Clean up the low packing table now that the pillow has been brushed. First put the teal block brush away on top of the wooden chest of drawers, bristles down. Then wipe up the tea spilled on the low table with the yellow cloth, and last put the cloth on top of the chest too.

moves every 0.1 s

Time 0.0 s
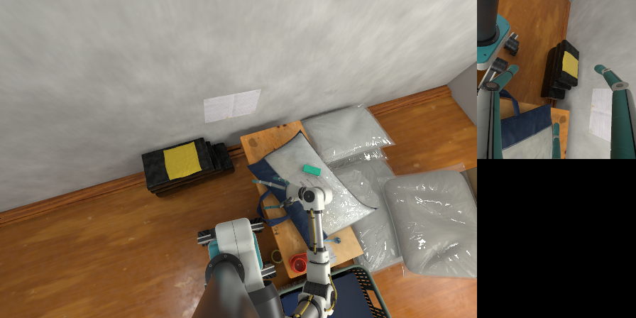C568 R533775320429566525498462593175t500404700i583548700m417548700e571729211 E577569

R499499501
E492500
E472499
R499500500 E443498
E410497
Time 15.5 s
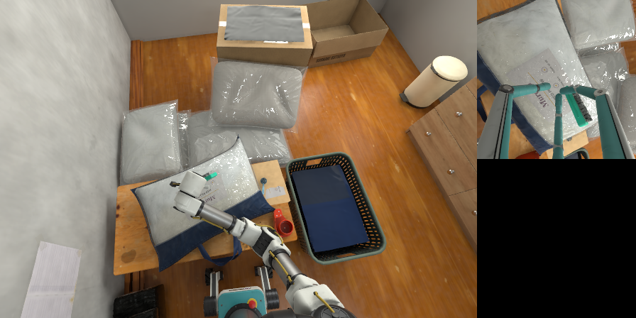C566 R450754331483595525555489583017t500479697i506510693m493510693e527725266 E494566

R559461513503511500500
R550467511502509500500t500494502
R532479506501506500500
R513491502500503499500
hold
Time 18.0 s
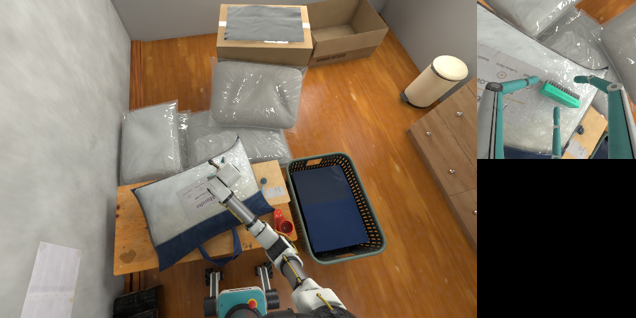C566 R477770357481590539590500544085t500451700i542525699m458525700e541733258 E494566

hold
hold
hold
R500498500
R501498500
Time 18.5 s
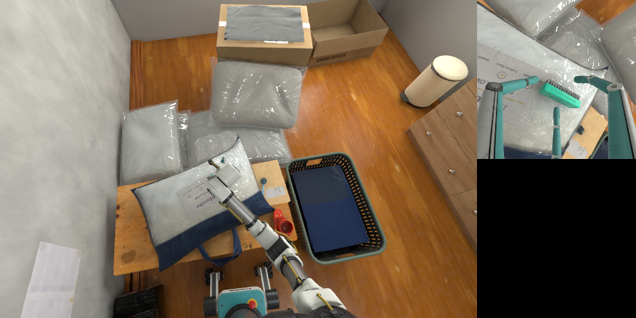C566 R477770357481590539590500544085t500451700i542525699m458525700e541733258 E494566

hold
hold
hold
R497501503
R494503507
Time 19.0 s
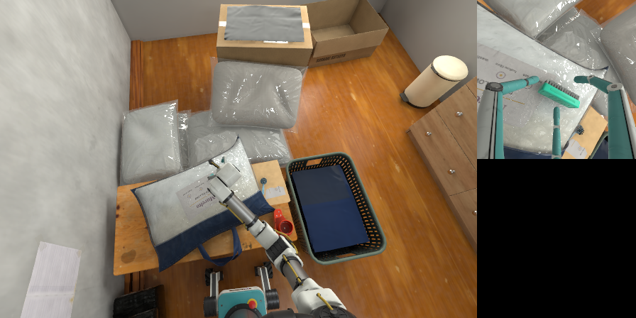C566 R477771358481590539590500544085t500451700i542525699m458525700e541733258 E494566

R492504511
R492502512
R492498513
R493495512
R493494512e497491513
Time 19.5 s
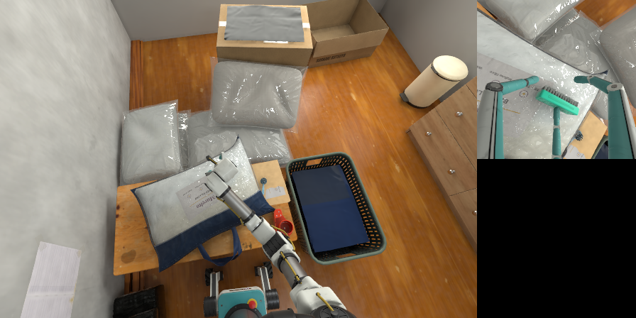C566 R474771363481590539590500544086t500451700i542525699m457525700e538730262 E494566

R494494512e497490513
R494494512
R494495512
R493495512
R494497511
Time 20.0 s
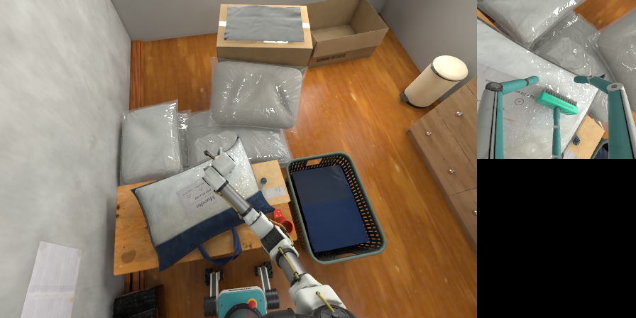C566 R471770369481590539590500544086t500451700i542525699m457525700e536727267 E494566

R495496508
hold
hold
hold
hold
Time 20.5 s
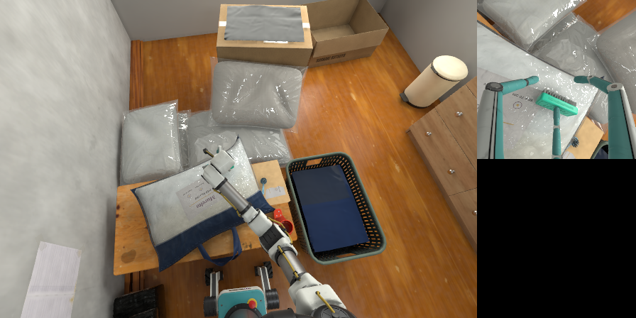C566 R470769370481590539590500544086t500451700i542525699m457525700e535725268 E494566

R498498503
R496497506
R494496511
R492496514
R491498515
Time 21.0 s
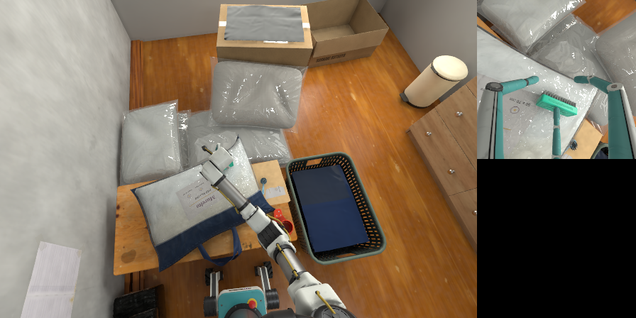C566 R469769374481590539590500543086t500451700i542525699m457525700e533723271 E494566

R491498514
R494499509
hold
hold
hold
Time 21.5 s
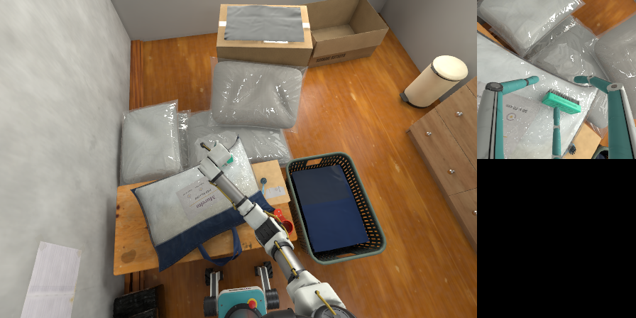C566 R467768377481590539590500543086t500451700i542525699m457525700e530720274 E494566

hold
hold
hold
hold
hold
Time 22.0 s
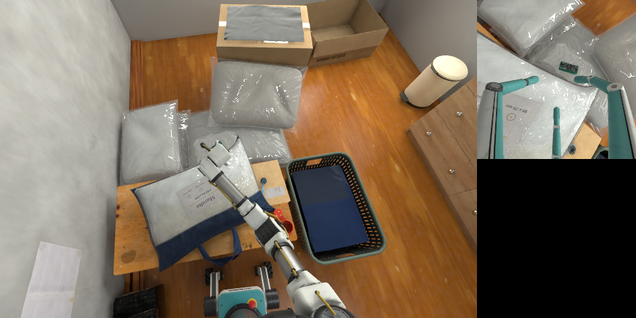C566 R467769377481590539590500544086t500451700i542525699m457525700e530720273 E494566

hold
hold
hold
hold
hold
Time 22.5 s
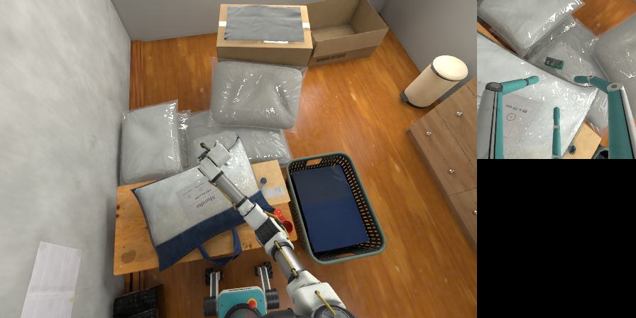C566 R467769377481590539590500544086t500451700i542525699m457525700e530720273 E494566

hold
hold
hold
hold
hold
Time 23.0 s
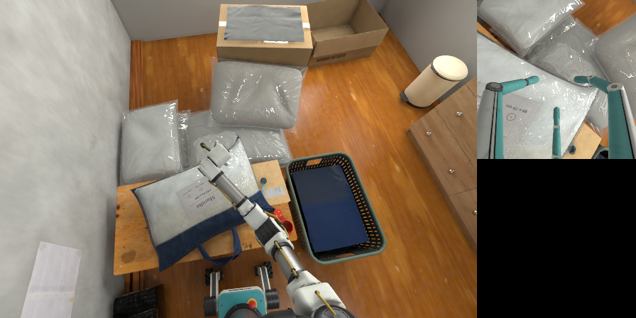C566 R467769377481590539590500544086t500451700i542525699m457525700e530720273 E494566

hold
hold
hold
hold
hold
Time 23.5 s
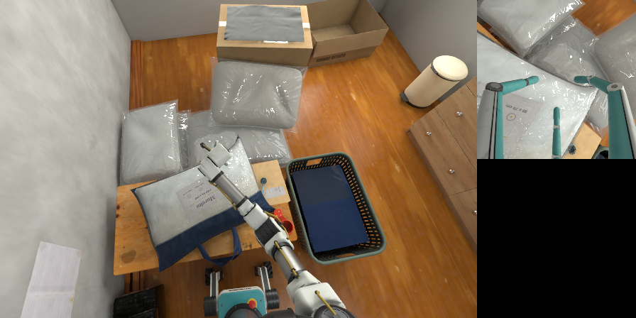C566 R467769377481590539590500544086t500451700i542525699m457525700e530720273 E494566

hold
hold
hold
hold
hold
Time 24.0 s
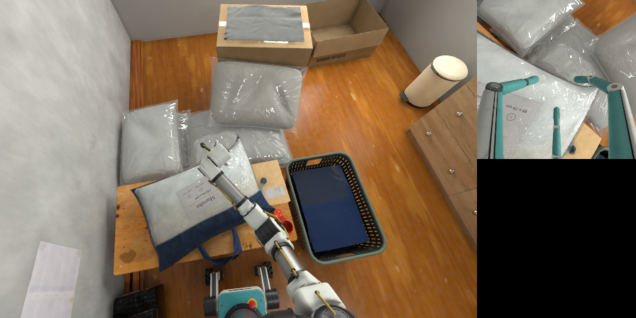C566 R467769377481590539590500544086t500451700i542525699m457525700e530720273 E494566

hold
hold
hold
R509495496500499499500t500504500i496498500m504497500
R520491492501498498500t500510500i491495500m509495500
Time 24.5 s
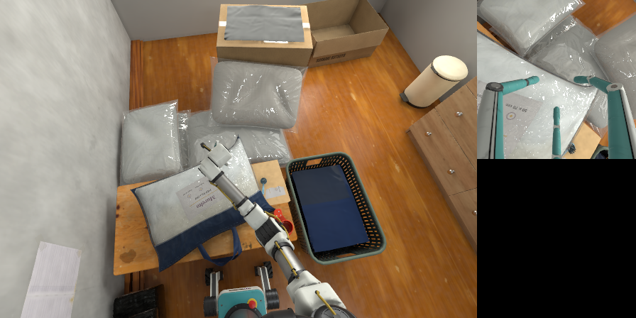C566 R468768377481590539590499544081t500453700i541524699m459524700e531720273 E494566

R536487486501497496500t500512500i490494500m510494500e528513494
R546484482501497495500t500503500i496497500m504498500e535515492
R554483479501496494500t500509498i489493498m511493498e540515491
R558483478501496494500t500502500i498499500m502499500e541514489
R561485477500496493500t500509499i492495499m509495499e542513487
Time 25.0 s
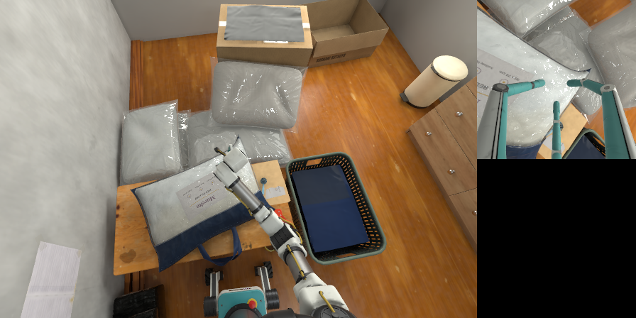C566 R489762369486590540587492549055t500465699i529517699m471517699e545727269 E494566

R562488477500496492500t500498501i504502501m497502501e543511486
R562491477501496492500e544510485
R562495476501496492500i504503501e545509482
R562497476501496492500m498501500e546507480
R562498476500496492500e547505479
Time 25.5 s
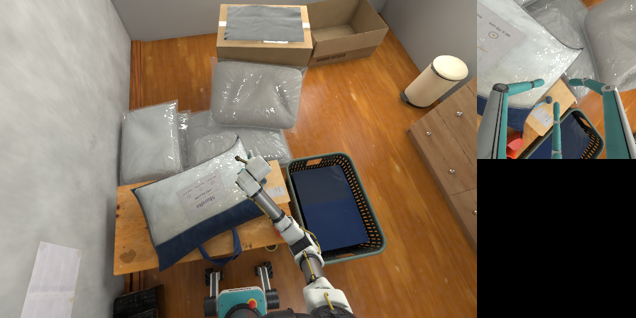C566 R516759360493591541583482553059t500464700i531518700m469518699e564731261 E494566

R562498476500496492500
R562499476500496493500
R562499476501496493500
R562499476501496493500e550496472
R562499476501495492500
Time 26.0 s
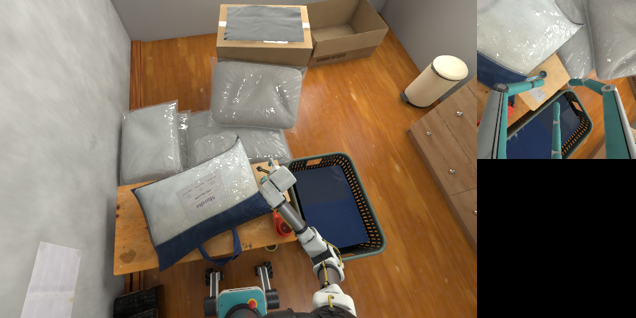C566 R543759350500591542577473558060t500464700i531518700m469518699e584732250 E494566

R562499476501495492500
R562499476501496492500
R562499476501496493500
R559499477501496493500
R555499478500496493500e542481467
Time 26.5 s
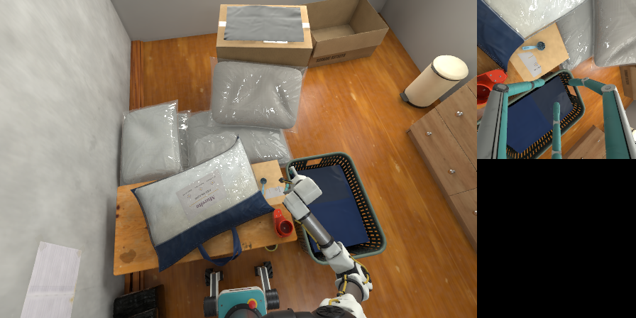C566 R569760341506590544570465562060t500464700i531518700m469518699e603728235 E494566

R546499482500497494500e535482473
R535498487500498495500e526484479
R521499492e515491487
R509498496
hold
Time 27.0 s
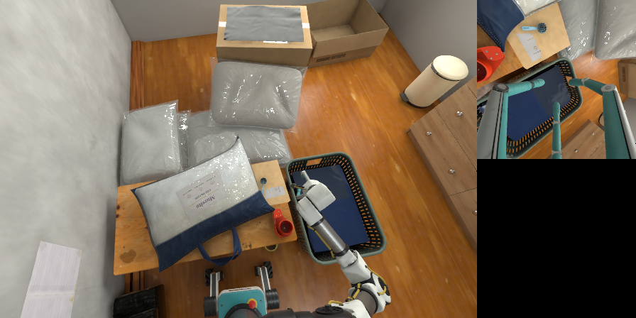C566 R580760337510589544566461564060t500464700i531518700m469518699e613722227 E494566

hold
hold
hold
B500500502
B498501507
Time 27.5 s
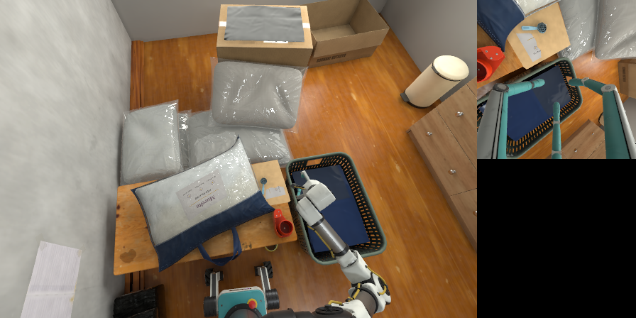C566 R580760336510589544566461564060t500464700i531518700m469518699e614722227 E494566

B496502514
B495503523
B493503531
B491504538
B489505545
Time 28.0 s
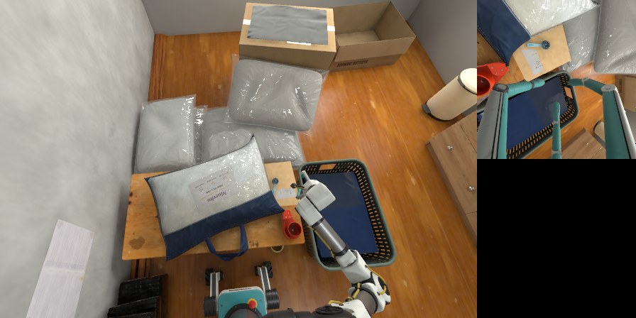C566 R580760337510589544566461564060t500464700i531518700m469518699e614722226 E494566

B488505552
B487506558
B485506563
B484507569
B483508574
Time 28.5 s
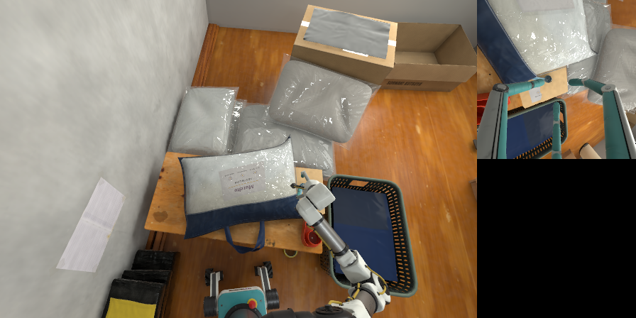C566 R580760337510589544566461564060t500464700i531518700m469518699e615722225 E494566

B482508578
B481508581
B480508583
B480508585
B479509586
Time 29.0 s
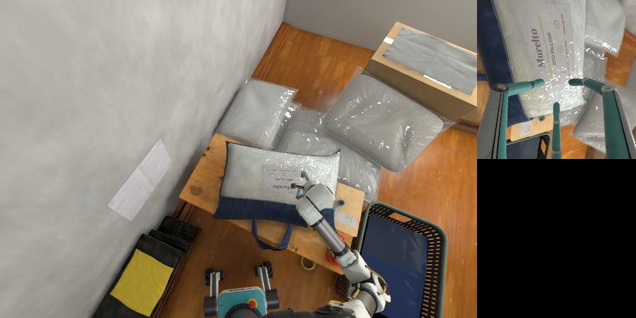C566 R581760337510589544566461564060t500464700i531518700m469518699e615722225 E494566

B479509587
B479509586
B480508585
B481508583
B481508581
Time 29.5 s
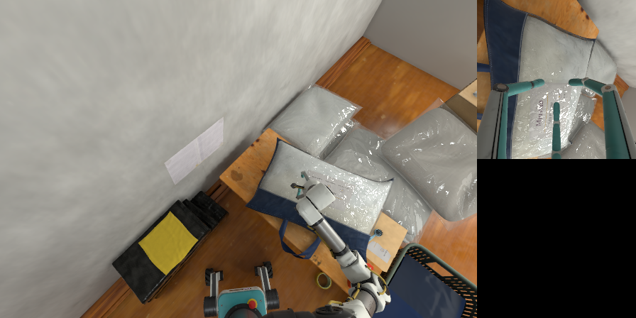C566 R581760336510589544566461564060t500464700i531518700m469518699e615722225 E494566

B481508577
B482507573
B484507569
B486506564
B487506557
